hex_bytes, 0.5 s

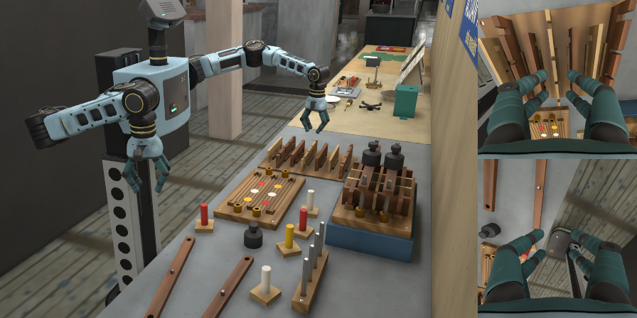R -227 476 949, 0 100 0, -100 0 -3, 38, tips 19 -27 131, 19 27 131, -19 27 131, -19 -27 131. L 306 551 1607, -1 100 0, 87 1 -48, 27, tips 19 22 131, 19 -22 131, -19 -22 131, -19 22 131. Base. Camera 693, 0 39 92, 100 0 0

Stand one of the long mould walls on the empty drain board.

7FC8007FE800800800A898008008008008008008008008008008008009798828078057EF68DC17800800800800800800800800800800800800800800800
